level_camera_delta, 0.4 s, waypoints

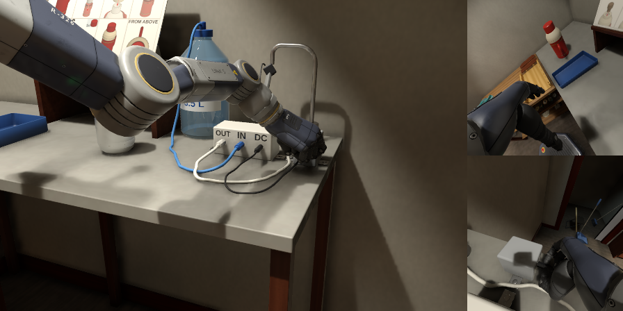R 156 306 833, 18 89 42, 91 0 -41, 1, tips 16 35 106, 19 56 108, 7 45 62, -10 43 56, -22 42 51. L -460 18 771, 3 100 1, 92 -3 -40, 96, tips 15 12 123, 21 -106 124, 4 -106 125, -13 -107 122, -28 -104 102. Camera 331, 0 34 94, 100 0 0

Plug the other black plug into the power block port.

R500499500500500500505t500496501i500504500m500499501r500500500l500500500 L500500500
